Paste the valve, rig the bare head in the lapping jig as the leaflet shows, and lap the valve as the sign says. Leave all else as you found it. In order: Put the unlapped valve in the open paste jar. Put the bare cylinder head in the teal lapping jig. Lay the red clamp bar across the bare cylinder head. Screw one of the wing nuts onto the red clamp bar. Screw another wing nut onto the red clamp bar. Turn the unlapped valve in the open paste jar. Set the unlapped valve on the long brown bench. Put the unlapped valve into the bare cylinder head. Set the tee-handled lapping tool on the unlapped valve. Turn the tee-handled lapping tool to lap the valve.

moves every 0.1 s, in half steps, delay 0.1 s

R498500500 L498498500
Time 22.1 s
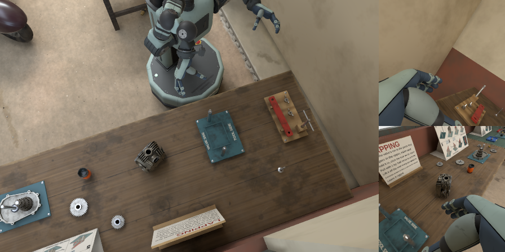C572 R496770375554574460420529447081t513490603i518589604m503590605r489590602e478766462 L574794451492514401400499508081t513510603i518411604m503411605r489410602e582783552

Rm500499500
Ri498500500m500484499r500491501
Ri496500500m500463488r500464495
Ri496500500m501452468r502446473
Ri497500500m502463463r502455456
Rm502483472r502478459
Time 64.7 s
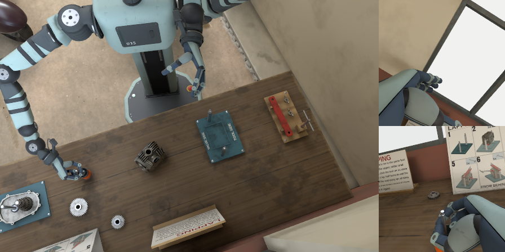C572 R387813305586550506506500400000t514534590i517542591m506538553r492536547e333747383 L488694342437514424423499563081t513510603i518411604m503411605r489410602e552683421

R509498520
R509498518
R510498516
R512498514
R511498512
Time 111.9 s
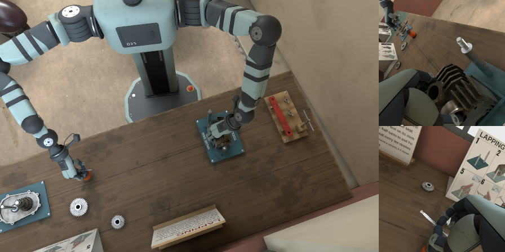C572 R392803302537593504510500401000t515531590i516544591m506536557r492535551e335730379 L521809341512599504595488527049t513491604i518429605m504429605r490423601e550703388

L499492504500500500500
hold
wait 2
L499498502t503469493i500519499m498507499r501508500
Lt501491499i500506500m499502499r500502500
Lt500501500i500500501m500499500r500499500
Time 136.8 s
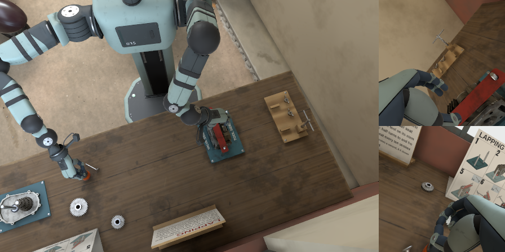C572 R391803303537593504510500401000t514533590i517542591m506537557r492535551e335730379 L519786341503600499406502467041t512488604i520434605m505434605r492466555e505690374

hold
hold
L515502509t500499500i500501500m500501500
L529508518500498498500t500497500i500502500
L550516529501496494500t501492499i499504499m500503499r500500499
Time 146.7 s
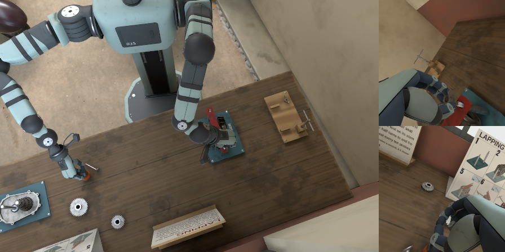C572 R391803303537593504510500401000t514533590i517542591m506537557r492535551e334730379 L525789323500600500401500485010t514471603i520447605m506448604r492464546e501697370

L499506502
L497514503
L499516502t500492498
L500514502
hold
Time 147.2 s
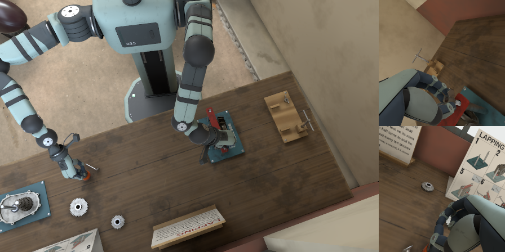C572 R391803303537593504510500401000t514533590i517542591m506537557r492535551e335730379 L524791323500600500401500485010t514471603i520447605m506448604r492464546e501699369

L501504504
L501500504
hold
hold
L502500501
L502504501
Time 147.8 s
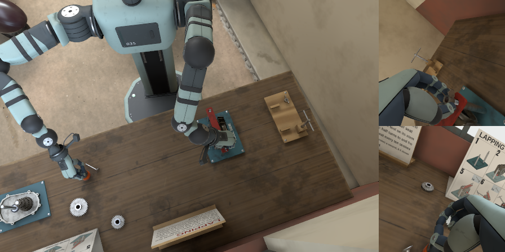C572 R391803303537593504510500401000t514533590i517542591m506537557r492535551e334730379 L524792323500600500401500485010t514471603i520447605m506448604r492464546e501699368

L503506503
L503506503
L503506503
L501506504
L501506504
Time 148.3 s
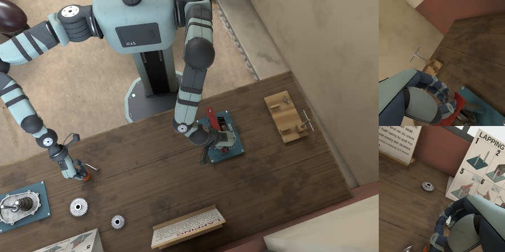C572 R391803303537593504510500401000t514533590i517542591m506537557r492535551e335730379 L525794323500600500401500485010t514471603i520447605m506448604r492464546e501701368

L500506502
L502506501
L501498504
hold
L500500502
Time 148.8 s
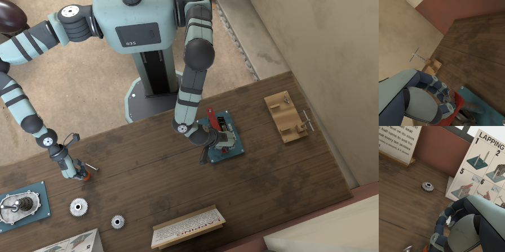C572 R391803303537593504510500401000t514533590i517542591m506537557r492535551e335730379 L525795323500600500401500485010t514471603i520447605m506448604r492464546e501701367

hold
hold
hold
L500500502500504500500
L502500501500524500500t500488496i499508498m499505499
L503500503500552500500t500487496
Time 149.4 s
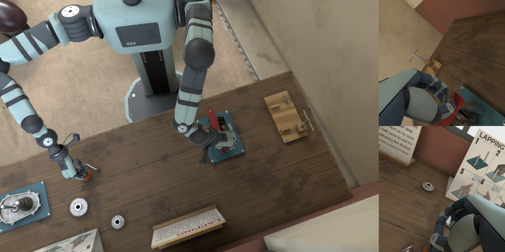C572 R391803303537593504510500401000t514533590i517542591m506537557r492535551e335730379 L525795323500600500400500492010t514470603i520447605m505449604r492464546e502700368

L505500503500582500500t500487495m500505498
L505500503500604500500i498509497m500505498
L505500503500614502500
L505500503500616502500
L505500503499610502500
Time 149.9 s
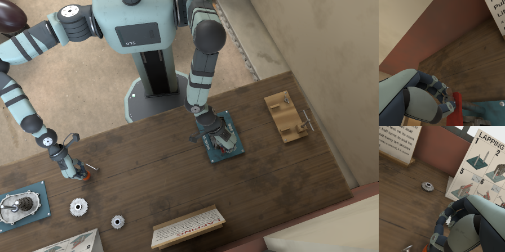C572 R391803303537593504510500401000t514533590i517542591m506537557r492535551e335730379 L525795323500600501424500565008t515469603i519448605m504450604r492464546e509690375

L505500503499606502500
L504500501500602502500
L504500501500602500500
L502500500498606500500t497487495
L502500500499612502500
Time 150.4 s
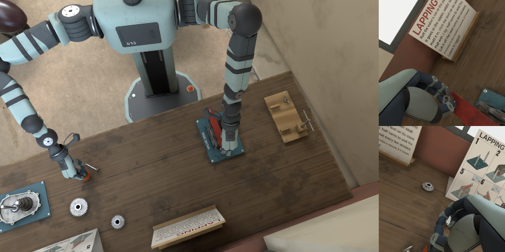C572 R391803303537593504510500401000t514533590i517542591m506537557r492535551e335730379 L525795323500600500507500600008t515470603i519448605m504450604r492464546e533688386

L502500500500616502500
L501500498500618500500
L501500498500616500500
L500500498500612500500
L500500498500600500500
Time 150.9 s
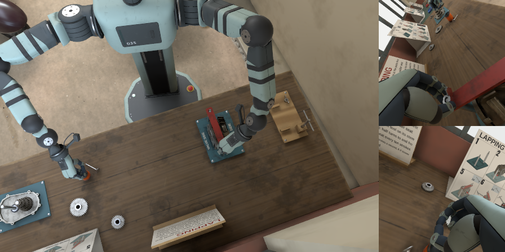C572 R391803303537593504510500401000t514533590i517542591m506537557r492535551e335730379 L526795322500600500592500538008t515470603i519448605m504450604r492464546e543702382

L500500500500584500500t496487495
L500494500500558500500t498493498i500505499m500502499
L500484500502522500500t500499500i500501500m500501500
L500472502501478498500t500501500i499500500m500500499
L499462504500432498500i499500500m500499500
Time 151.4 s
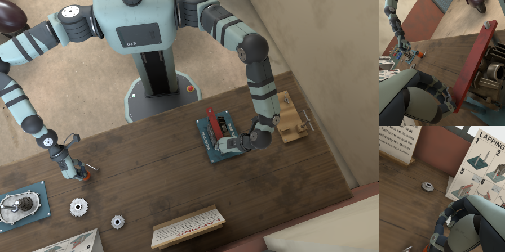C572 R391803302537593504510500401000t514533590i517542591m506537557r492535551e334730379 L526794322499600500600501499010t515470604i520446605m504450605r492464546e541709376

L499468506500400500500t500502500i500499500m500497500e510424557
L499480506500386500500t499506501i501495500m500494501r500501504e508432558
L501490506500384500500t499507501i501496500m501494501
L501496504500384498500t498506501r500501504
L500500502501384498500r500501505
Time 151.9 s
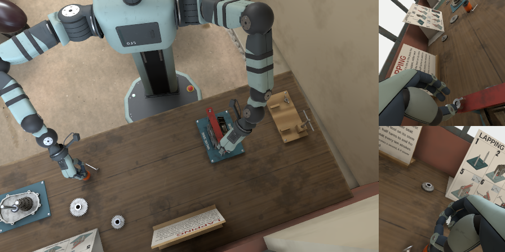C572 R391803303537593504510500401000t514533590i517542591m506537557r492535551e335730379 L526788323500600500553500585020t514476604i520443605m505444605r492465550e541689391

L498500500500388498500t499502500
L496498501500390498500r500501504
L497496503500392498500
L499498502500392498500
L498500500500388498500
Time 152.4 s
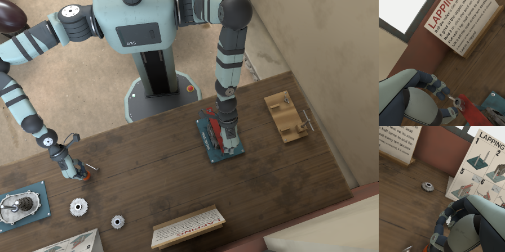C572 R391803303537593504510500401000t514533590i517542591m506537557r492535551e335730379 L526788323500600501459499591023t513478604i520443605m505443605r492466555e520682386

L498502499500384498500
L498508499500382498500
L498516499500384498500
L498526500500394500500
L497532503500410500500
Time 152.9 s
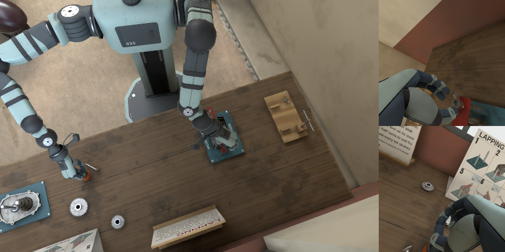C572 R391803303537593504510500401000t514533590i517542591m506537557r492535551e335730379 L525790322501600500403500523023t513478604i520443605m505443605r492466555e502689375

L499528502500440500500
L499518502500468500500
L501508504500488500500
hold
hold
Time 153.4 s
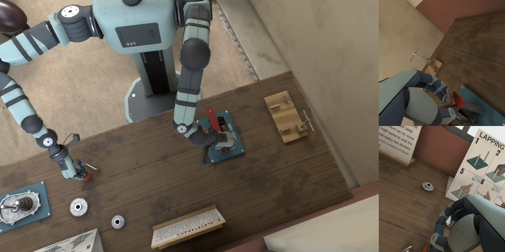C572 R391803303537593504510500401000t514533590i517542591m506537557r492535551e334730379 L524795323500600500401500484023t513478604i520443605m505443605r492466555e499701368

hold
hold
L502500501500504500500
L503498503500528500500t500497500i500503500m500504500
L503498503500558500500t500496500i500505500m500505500
L503498505499590502500t500496500m500505500
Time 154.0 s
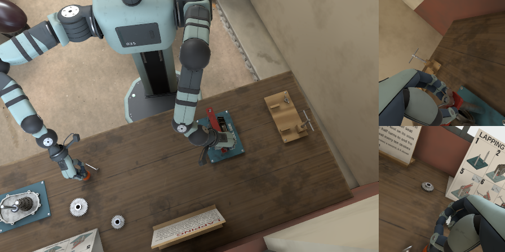C572 R391803302537593504510500401000t514533590i517542591m506537557r492535551e335730379 L525795322501600501400501492022t513478604i520443605m505444605r492466555e499700368

L505500505499612502500t500496500i500505500m500501500
L503500505500620502500t500497500i500500499m500499500
L500500502500618502500t500496500i500500499
L500502502499614502500t500499500i500504499m500502500
L500500502499608502500t500494498i499509498m500505498r500500499
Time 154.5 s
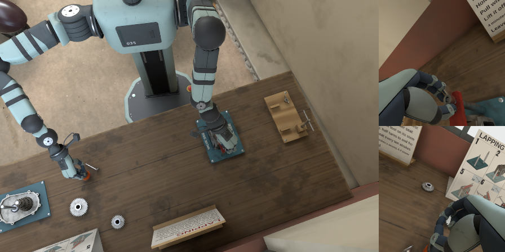C572 R391803303537593504510500401000t514533590i517542591m506537557r492535551e335730379 L525795323500600501435500576015t513473604i520444605m505447605r492466555e511687377

L500500502499606502500t501488496i499512498m499508497r500500497
L500500502500608502500t502485495i498512497m499508497
L500498502500612502500t502485495
L498498500498620500500i498511497m500504499r500500498
L498498500498624500500r500500498
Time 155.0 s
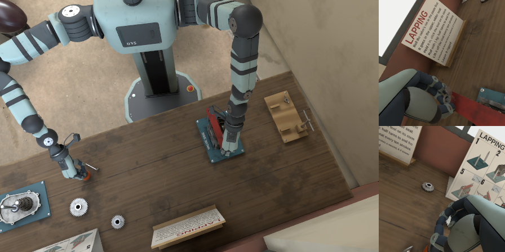C572 R392803303537593504510500401000t514533590i517542591m506537557r492535551e335730379 L526795323500600501534499594008t512470604i519447606m505453604r492466552e538692386

L498498500499626502500t502490497i499510497m501501500r500500498
L498498500500624502500t502488496r500500498
L499498502500620500500t502486495i499511496m500502499r500500498
L499498502500610500500t501485494i499512496m500503498r500499498
L499498504500592500500t501486495i499511496m500503499r500499498
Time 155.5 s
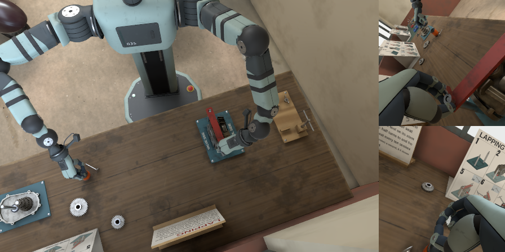C572 R391803302537593504510500401000t514533590i517542591m506537557r492535551e334730379 L526795321500600500599500513008t513470604i520447606m505453604r492466549e540709376

L501496506500566500500t501492498i499507498m500501500r500500499
L501484506t501499500i499502500m500500501r500501501
L501472506500488500500t501501500i499500500
L501462506500436500500i499500500m500499500
L500464508500396500500t500502500i499500499m500499499e509408551
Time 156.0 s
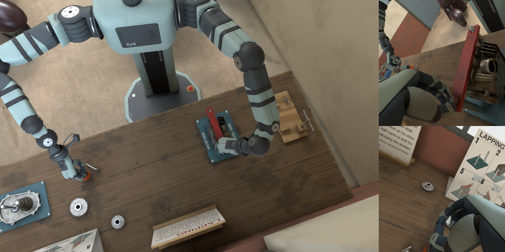C572 R391804302537593504510500401000t514533590i517542591m506537557r492535551e334730379 L526793321500600500598500479009t513471604i520446607m505452605r492466549e539713374

L500476508500378500500t500504500i500498499m500496499r500500501e507408560
L501488506500376500500t500507500i500495499m500492500r500500504e497420556
L501496504500376500500t500506500i500496500r500500505e484434545
L500500502500376498500i500498500m500494501
L499500502501374498500r500500503
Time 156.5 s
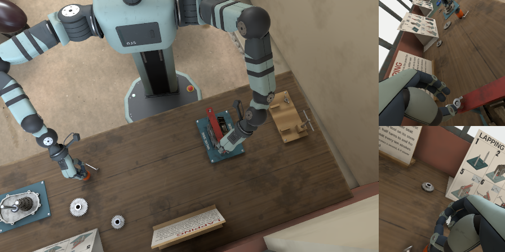C572 R391803303537593504510500401000t514533590i517542591m506537557r492535551e335730379 L526788323499600500560500580021t513477604i520443605m505445605r492466553e537688389

L499498502500378498500
L499496502500384498500
L498496500500390498500
L498498499500390498500
L496502499500390498500
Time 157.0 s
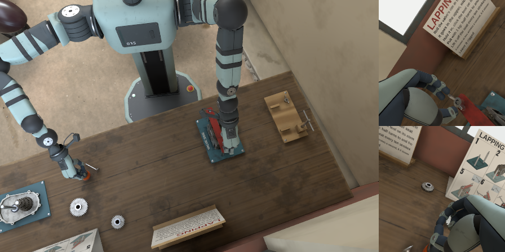C572 R391803303537593504510500401000t514533590i517542591m506537557r492535551e335730379 L526788323500600501470499596022t513478604i520443605m505443605r492466555e520681386

L496506499500386498500
L498510500500380498500
L498520500500384498500
L496530501500394498500
L496532501500420500500
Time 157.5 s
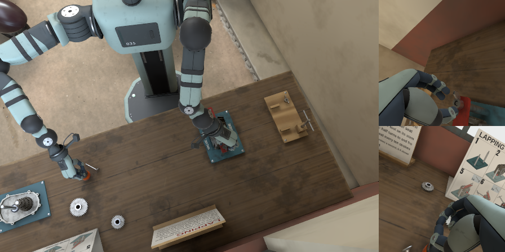C572 R391803303537593504510500401000t514533590i517542591m506537557r492535551e335730379 L525791323500600500401500516022t513478604i520443605m505443605r492466555e497694372

L498524500500452500500
L501514504500496500500t500497500i500504500m500503500
L501506506500538500500t500496500i500505500m500504500
L503500505500576502500i500505500m500505500
L505498505500604502500t499497500i500505500m500505500
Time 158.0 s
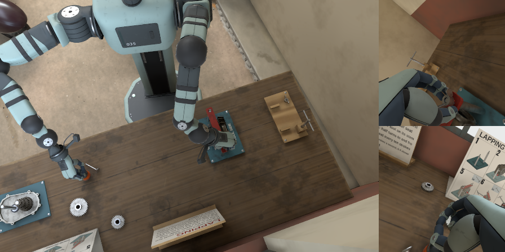C572 R391803302537593504510500401000t514533590i517542591m506537557r492535551e334730379 L525796322501600500400501499018t513476604i520445605m505445605r492466555e496698370

L505500503500618502500t499497501i500501500m500505500
L500500502500620502500i500500499m500505500
L500500502499616502500t500502500m500505500
L500500502499610502500t500497499i500505499m500501499
L500500502499608502500t501490497i499509499m500503498r500500499
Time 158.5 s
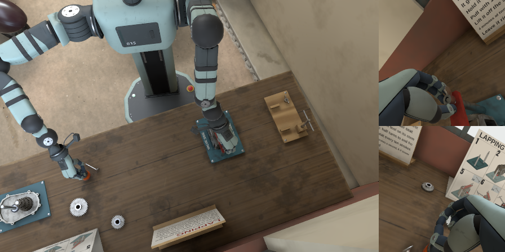C572 R391803303537593504510500401000t514533590i517542591m506537557r492535551e335730379 L526795323500600501444500583013t513473605i520445605m505451606r492466555e510686378

L499500502500608502500t501484495i499511498m500505497r500500497
L499498502500610502500t501483494i499511497m499507497
L498498500499616502500t502486495
L498498500499622502500t502488496r500500498
L498498500498626500500t502490497i498509497m500503499r500500498
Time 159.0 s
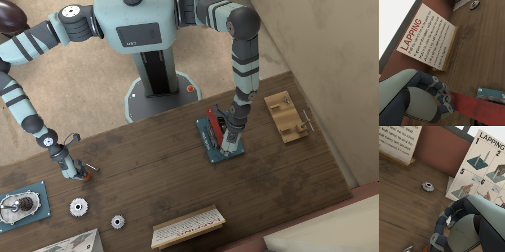C572 R392803303537593504510500401000t514533590i517542591m506537557r492535551e334730379 L526796322500600500546500589007t512470604i521448606m504453604r492466552e536693384

L498498500498626500500t502489496r500500498
L499498502498622500500t502487496i498510497r500500498
L499498502500614500500t502485494i498511496m500503498r500500498
L499498504502598500500m500504498r500499498
L499498504502580500500t501489496i499509497m500502499
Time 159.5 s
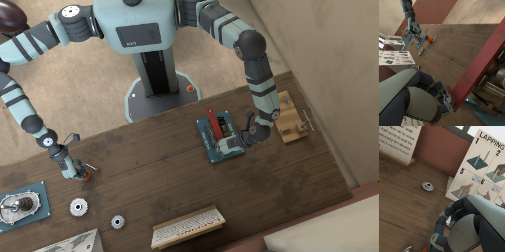C572 R391803303537593504510500401000t514533590i517542591m506537557r492535551e334730379 L526796321500600499600500502007t513470604i520447606m505454604r492466549e539712374

L501488506500544500500t501496499i500504499m500501500r500500501
L501476506500508500500t500501500i501500500m500499500
L501466506500456500500i499500500
L500462508500410500500t500501500i499500500m500499500
L500470508500384500500t500502500i499499500m500498500e495396553
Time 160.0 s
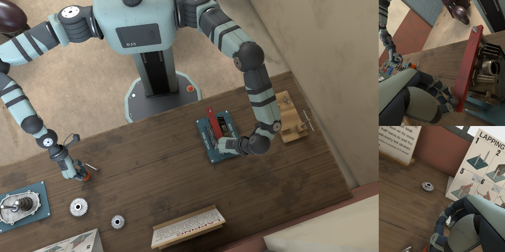C572 R391803302537593504510500401000t514533590i517542591m506537557r492535551e334730379 L526791321500600500600500495009t513471604i520446606m505453604r492466550e539706376

L501484506500376500500t500505501i500497500m500493501r500500502
L501494504500374500500t500507501i500496500m500491501r500500504
L500498502500376498500i500497499r500500504
L500498502500376498500i500499499r500500503
L499498504500376498500m501498500r500500502
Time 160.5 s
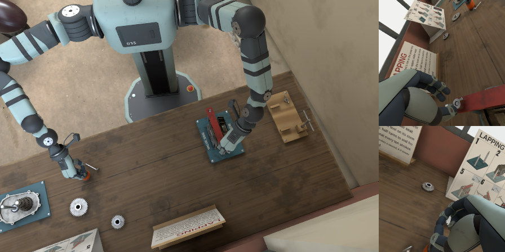C572 R392803303537593504510500401000t514533590i517542591m506537557r492535551e335730379 L526788323500600500549500587021t513477605i520443606m505444605r492466554e532686388

L497498505500380498500
L497498503500386498500
L498498499500392498500
L498500499500392498500
L498502499500390498500
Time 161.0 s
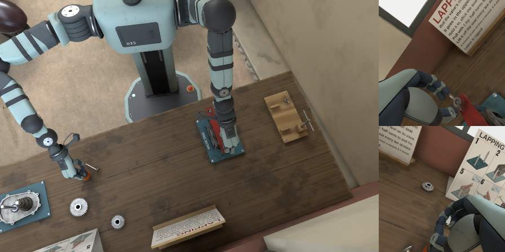C572 R391803303537593504510500401000t514533590i517542591m506537557r492535551e335730379 L525788323500600501459499591023t513478605i520443605m506443605r492466555e512681384

L498508499500382498500
L498516499500380498500
L496528501500388500500
L496534501500408500500
L498528500500440500500
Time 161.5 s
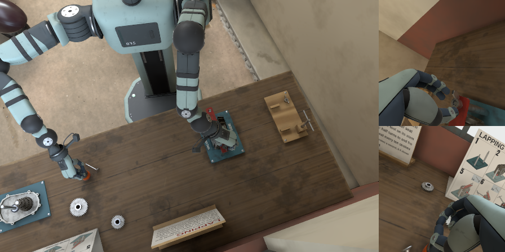C572 R391803303537593504510500401000t514533590i517542591m506537557r492535551e335730379 L525791323500600500401500514023t513478605i520443605m506443605r492466555e495692373

L500516502500468500500
L501506504
hold
L501498504500500500500
L502500501
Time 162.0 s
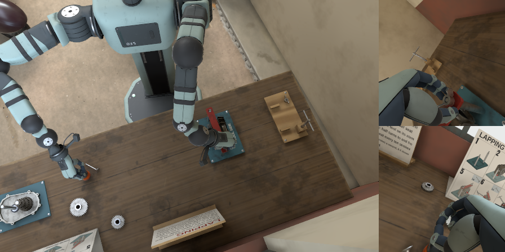C572 R391803303537593504510500401000t514533590i517542591m506537557r492535551e334730379 L525795323500600500401500484023t513478605i520443605m506443605r492466555e494700369

L502500501
hold
L501498504500502500500t500498500m500501500
L501498504500520500500t500494500i500503500m500504500
L503500503500548500500t500494500i500504500m500505500
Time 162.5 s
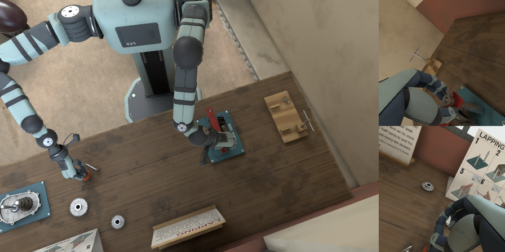C572 R391803303537593504510500401000t514533590i517542591m506537557r492535551e335730379 L525795322500600500401500485022t513478605i520443605m506443605r492466555e494700369

L505500503500580502500t500494500i500504500m500505500
L505500505500606502500t500494500i500504500m500505500
L503498505500618502500t500497500i501500500m500501500
L503500503499620502500t500492497i500504499m500502499
L502500501499616502500t501487495i499508498m499504498r500500497
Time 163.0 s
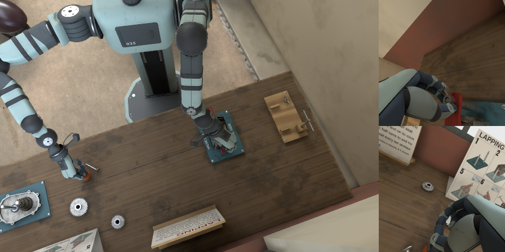C572 R391803303537593504510500401000t514533590i517542591m506537557r492535551e335730379 L525795323501600501416500555013t513472606i520445606m506449606r492466555e498690375

L502500500499610502500t500491496i499507498m499503498
L502500500499606502500
L500498500499608502500t501491497i499507498r500500498
L500498500498610500500t502489497r500500498
L500498500498616500500r500500498
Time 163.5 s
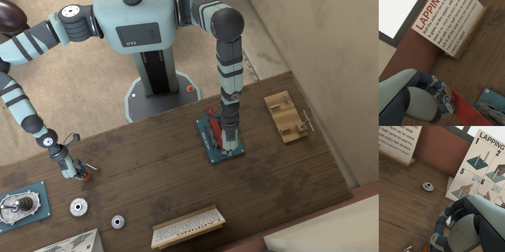C572 R391803303537593504510500401000t514533590i517542591m506537557r492535551e335730379 L526796323500600501499499600010t512471604i520446605m505451604r492466552e523687382

L498498499498624500500r500500498
L498498499500626502500t501488496i499508498m500502500r500500498
L498498500500626502500t501487495i499509497r500499498
L496498501500620502500t501485494m500503499r500499498
L496498501500614500500i499510497
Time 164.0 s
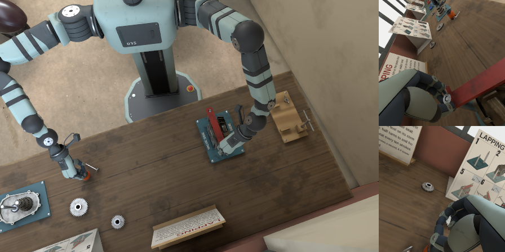C572 R392803303537593504510500401000t514533590i517542591m506537557r492535551e335730379 L526796322500600500588500548009t513470604i519446605m505451604r492466549e536700378

L497498503500598500500r500499499
L497496505500576500500t501488496i499508498
L499488504500540500500t500496499i500503499m500501500
L499476506500502500500t500501500i500500499m500499500r500501501
L499464506500452500500t500501500i500500499
